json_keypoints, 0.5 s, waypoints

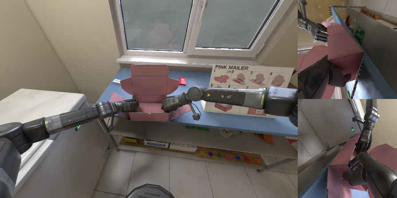R 547 -57 49, 38 6 -92, -16 99 0, 0, tips 15 39 124, 20 51 125, 5 51 124, -12 49 122, -27 49 109. L 581 169 33, 80 7 -60, -9 100 0, 0, tips 13 -40 123, 20 -52 125, 3 -52 124, -12 -52 121, -29 -51 110. Base. Head 6 38. Camera 126 9 543, 72 8 -69, 11 -99 -1
{"right": {"points": [501.8, -64.1, 160.0, 548.4, -66.6, 49.0, 545.3, -46.9, 49.0], "thumb": [15.1, 38.6, 123.6], "index": [20.2, 50.7, 125.1], "middle": [5.4, 50.5, 124.4], "ring": [-12.0, 49.3, 121.9], "little": [-27.2, 49.1, 108.7]}, "left": {"points": [485.2, 160.7, 105.7, 579.9, 178.6, 33.4, 581.6, 158.7, 33.5], "thumb": [12.8, -40.4, 122.7], "index": [20.0, -51.8, 125.2], "middle": [2.9, -52.0, 124.3], "ring": [-12.3, -51.7, 121.2], "little": [-29.4, -51.0, 109.8]}, "base": [0.0, 0.0, 0.000], "head": [0.106, 0.664]}

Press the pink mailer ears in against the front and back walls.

{"right": {"points": [500.4, -64.8, 172.2, 546.7, -68.2, 61.0, 543.4, -47.3, 61.0], "thumb": [15.8, 35.7, 124.0], "index": [21.5, 53.9, 125.0], "middle": [6.7, 53.3, 124.5], "ring": [-12.0, 52.8, 122.0], "little": [-27.2, 51.6, 108.7]}, "left": {"points": [481.6, 161.4, 91.6, 577.4, 179.7, 21.0, 579.1, 159.8, 21.0], "thumb": [20.7, -77.7, 100.1], "index": [19.3, -29.6, 113.6], "middle": [4.6, -41.8, 118.5], "ring": [-12.1, -46.7, 118.9], "little": [-27.2, -47.9, 108.6]}, "base": [0.0, -0.2, 0.000], "head": [0.100, 0.670]}
